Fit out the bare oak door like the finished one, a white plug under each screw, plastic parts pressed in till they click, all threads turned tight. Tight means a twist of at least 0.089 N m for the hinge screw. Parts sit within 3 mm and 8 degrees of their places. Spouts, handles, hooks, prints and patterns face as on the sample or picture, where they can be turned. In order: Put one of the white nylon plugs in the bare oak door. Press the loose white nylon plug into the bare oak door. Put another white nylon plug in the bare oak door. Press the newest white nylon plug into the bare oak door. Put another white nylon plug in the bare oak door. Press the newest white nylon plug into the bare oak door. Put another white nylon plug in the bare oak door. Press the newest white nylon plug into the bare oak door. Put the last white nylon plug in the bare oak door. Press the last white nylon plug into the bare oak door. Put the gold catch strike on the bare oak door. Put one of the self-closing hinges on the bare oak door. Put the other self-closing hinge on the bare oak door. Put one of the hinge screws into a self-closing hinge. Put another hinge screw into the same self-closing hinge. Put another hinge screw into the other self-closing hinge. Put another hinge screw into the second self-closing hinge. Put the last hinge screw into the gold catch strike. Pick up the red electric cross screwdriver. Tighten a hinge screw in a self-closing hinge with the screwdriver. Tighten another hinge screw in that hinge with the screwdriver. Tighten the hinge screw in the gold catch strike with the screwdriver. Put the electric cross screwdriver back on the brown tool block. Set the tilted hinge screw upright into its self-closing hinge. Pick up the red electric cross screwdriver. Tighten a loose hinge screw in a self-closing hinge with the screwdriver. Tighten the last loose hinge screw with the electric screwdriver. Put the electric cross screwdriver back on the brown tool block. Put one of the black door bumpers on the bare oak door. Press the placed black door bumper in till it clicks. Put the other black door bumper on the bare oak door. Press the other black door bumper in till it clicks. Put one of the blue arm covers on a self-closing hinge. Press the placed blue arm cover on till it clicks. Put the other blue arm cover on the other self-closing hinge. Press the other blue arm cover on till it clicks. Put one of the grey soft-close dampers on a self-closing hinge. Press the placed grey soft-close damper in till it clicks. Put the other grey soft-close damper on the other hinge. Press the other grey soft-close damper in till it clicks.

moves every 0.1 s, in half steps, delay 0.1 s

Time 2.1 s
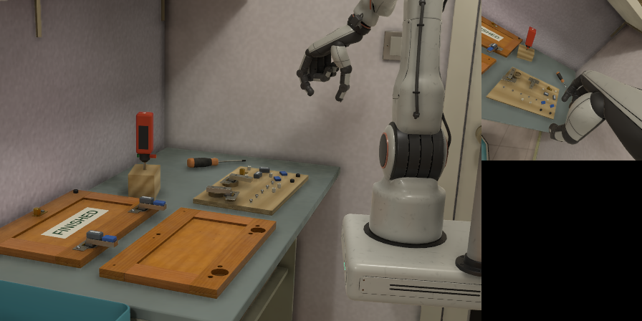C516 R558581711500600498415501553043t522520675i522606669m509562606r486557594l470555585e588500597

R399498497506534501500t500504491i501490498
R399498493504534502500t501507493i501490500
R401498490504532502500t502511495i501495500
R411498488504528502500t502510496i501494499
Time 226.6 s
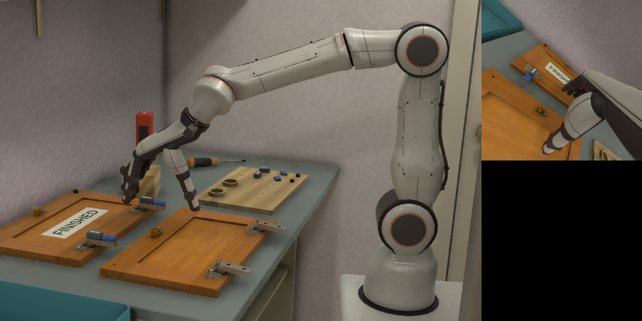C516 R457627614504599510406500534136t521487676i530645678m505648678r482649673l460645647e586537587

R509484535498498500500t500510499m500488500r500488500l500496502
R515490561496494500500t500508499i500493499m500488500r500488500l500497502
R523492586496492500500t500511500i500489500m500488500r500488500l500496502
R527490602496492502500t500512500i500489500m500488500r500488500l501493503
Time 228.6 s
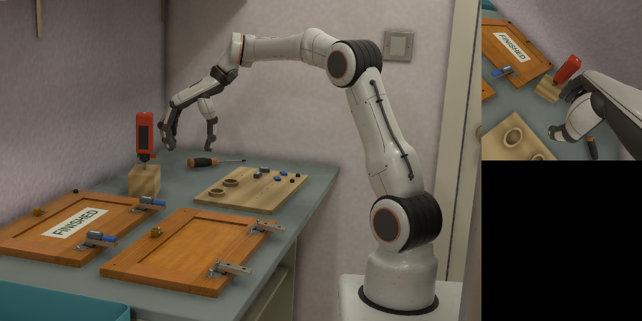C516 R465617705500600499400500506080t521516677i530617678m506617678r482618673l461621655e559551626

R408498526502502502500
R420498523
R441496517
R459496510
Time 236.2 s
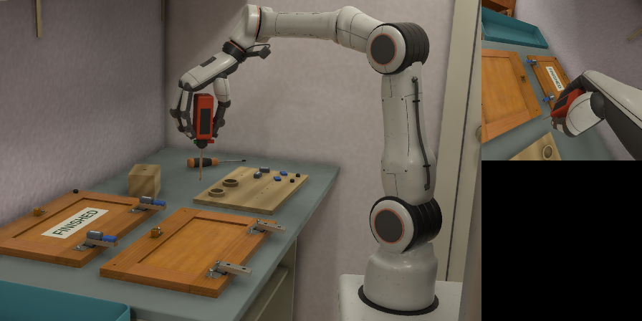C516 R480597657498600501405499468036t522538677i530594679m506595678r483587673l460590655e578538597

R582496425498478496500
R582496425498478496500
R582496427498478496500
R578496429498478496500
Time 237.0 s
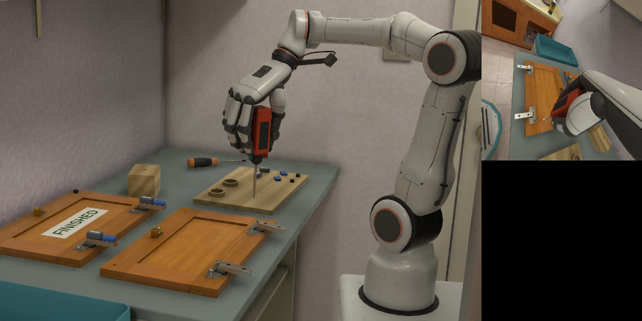C516 R512599629498600502418499442036t522538677i530594679m506595678r483587673l460590655e600539571

R507544493
R502532498
R500516500
hold
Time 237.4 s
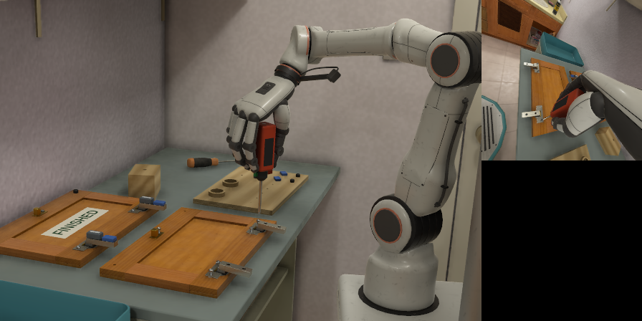C516 R514607627499600501419500441036t522538677i530594679m506595678r483587673l460590655e601539570

hold
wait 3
R500498502
hold
R500500502
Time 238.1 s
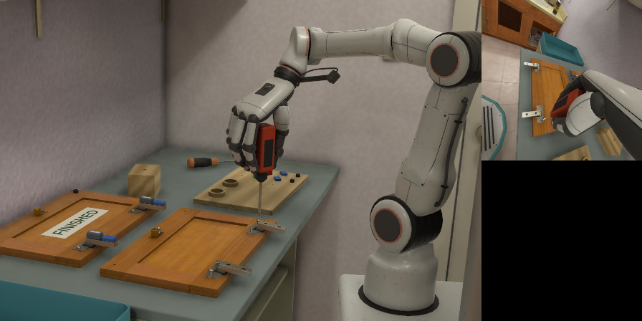C516 R514608627500600501419500441036t522538677i530594679m506595678r483587673l460590655e601539570

hold
R500498500
hold
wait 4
R496502498500500498500
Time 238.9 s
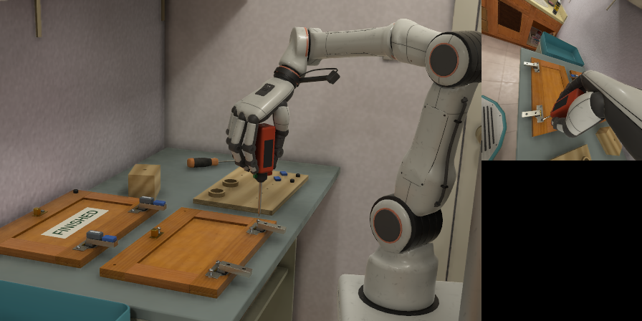C516 R514608627500600501419500441036t522538677i530594679m506595678r483587673l460590655e601539570

R494506499500500496500
R494508499
R498506500
R500508500
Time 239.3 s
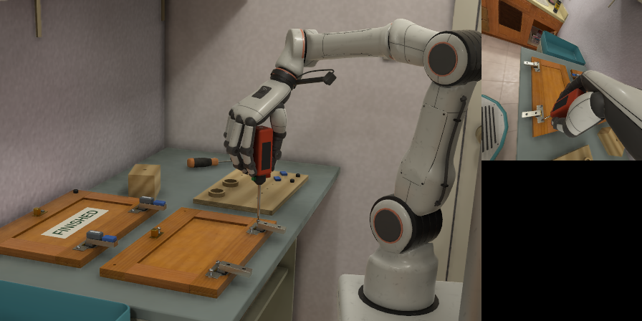C516 R513610627502600501419502441036t522538677i530594679m506595678r483587673l460590655e600539571

R502506500
R502504500
R500502500
hold
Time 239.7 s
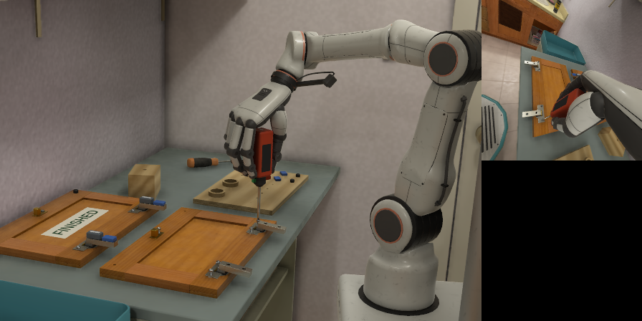C516 R513610627501600501419501441036t522538676i530594679m506595678r483587673l460590655e600539571

hold
hold
hold
R500508500
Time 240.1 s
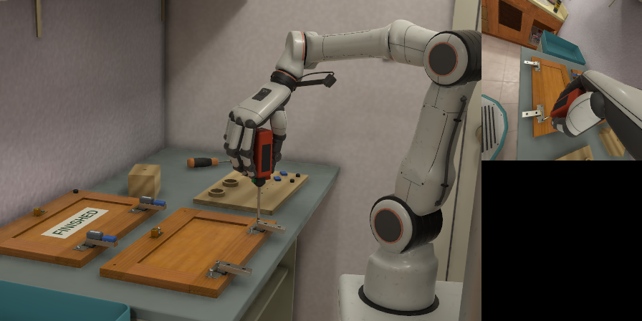C516 R513610627501600501419502441036t522538676i530594679m506595678r483587673l460590655e600539571

R500512500
R502516500
R502518502
hold
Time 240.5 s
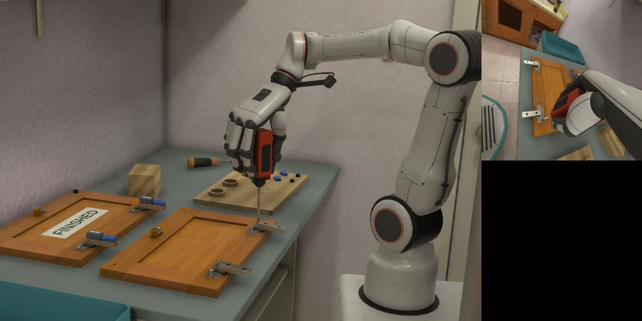C516 R513611627501600501419501441036t521538676i530594679m506595678r483587673l460590655e600539571

R500518502
hold
R502518500
R502518500
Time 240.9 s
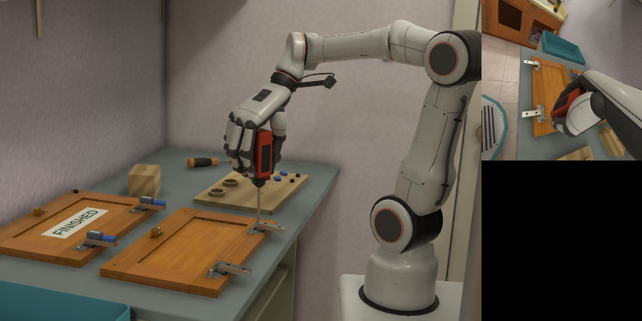C516 R513611627501600501419501441036t521538676i530594678m506595678r483587673l460590655e600539571

hold
R500518502
R500518502
R502518502
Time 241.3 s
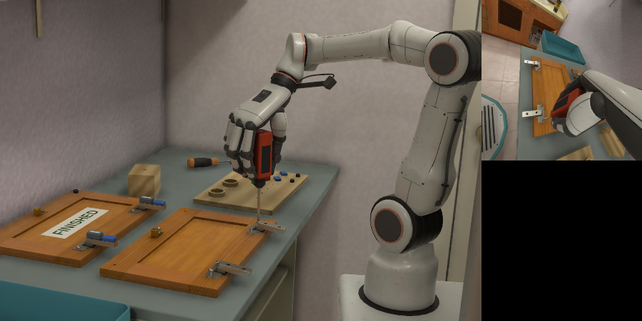C516 R513611627501600501419501441036t521538676i530594678m506595678r483587673l460590655e600539571

R502518500
R502518500
hold
R500518502
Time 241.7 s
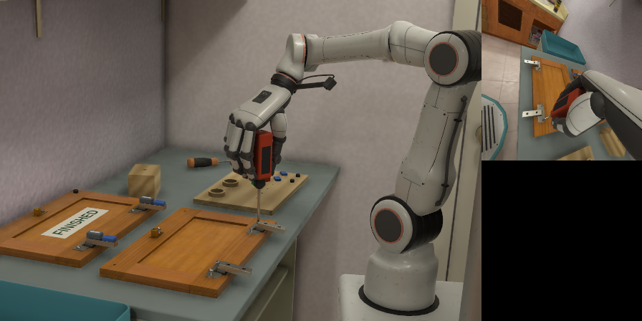C516 R513612627501600501419501441036t521538676i530594678m506595678r483587673l460590655e600539571

R500518502
R502518500
R502518500
hold
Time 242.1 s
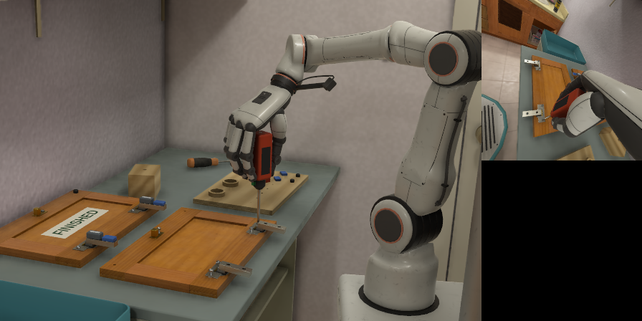C516 R513612627501600501419501441036t521538676i530594678m506595678r483587673l460590655e600539571

R500518502
R502518502
R502518500
R502518500
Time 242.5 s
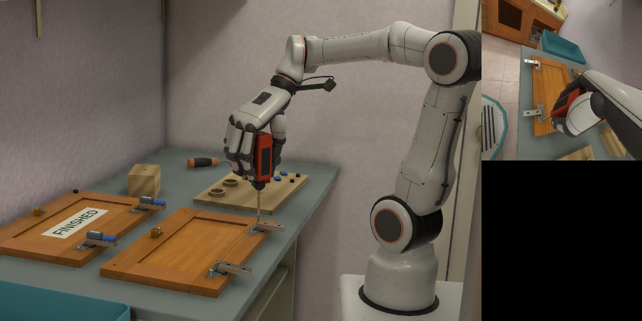C516 R513613627501600501419501441036t521538676i530594678m506595678r483587673l460590655e600539572

hold
R500518504t511537488i499479494m499485496
hold
hold
R500514504500494498500
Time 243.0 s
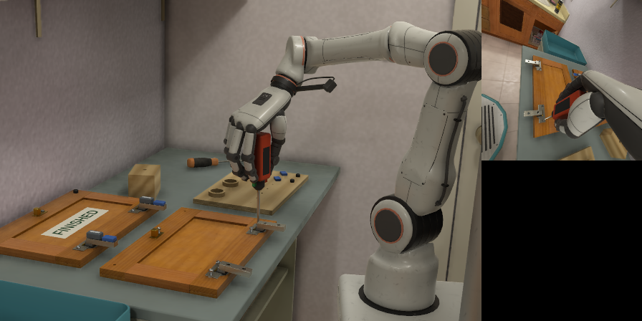C516 R513613627501600501420501440036t512537676i531591678m506598679r483587673l460590655e600539572

R500512504500484498500
R502506504500480498500
R502500502500482498500
R502492502502488500500
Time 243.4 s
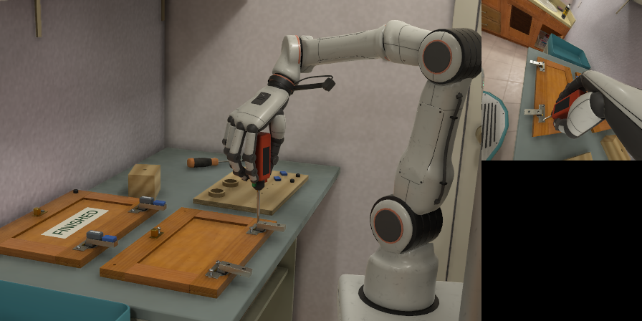C516 R513613627501600501427501432036t516537676i531592679m506597679r483587673l460590655e598538574

R500486502t505538487i498477492m501488495
R500484500
hold
Rt504537488m500488496
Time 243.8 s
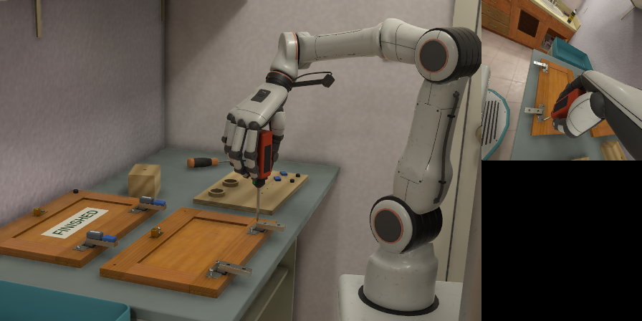C516 R513611627501600501430501428036t517537676i530593679m506596678r483587673l460590655e597538575

hold
Rt503537488
R500492500
R500486500
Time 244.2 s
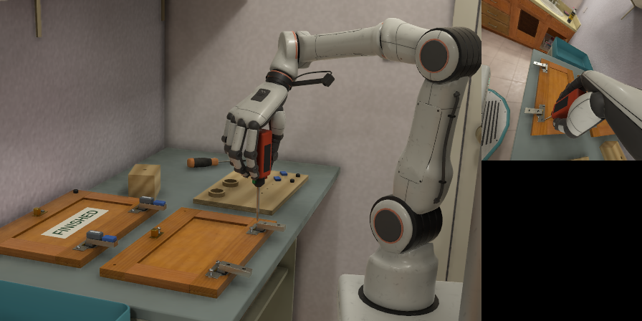C516 R513611627501600501430502428036t516537676i530593679m506597679r483587673l460590655e597538575

R500482500
R499480494t503536488
R492484479
R487490463
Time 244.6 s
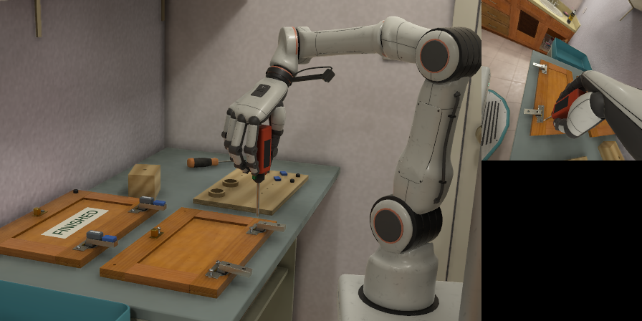C516 R513608627501600501430502428036t515538676i530593679m506597679r483587673l460590655e598538575

R482496449500502500500
R481498447
R487502463
R494504482
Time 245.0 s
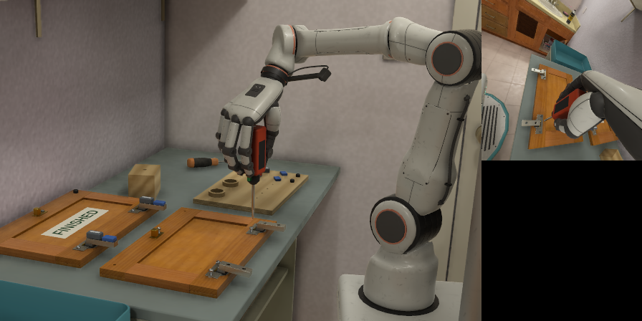C516 R509607617502600502430502429036t514538676i530592679m506598679r483587673l460590655e602539573

hold
R500500500
R500500500498500500500t503536488m501486495
hold
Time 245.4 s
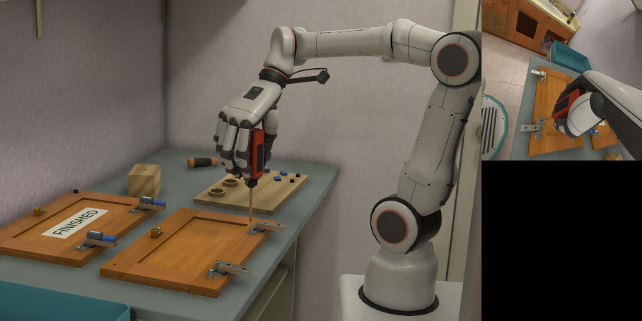C516 R508608615501600502430502429036t514538676i530592679m506598679r483587673l460590655e604539573

hold
hold
hold
hold
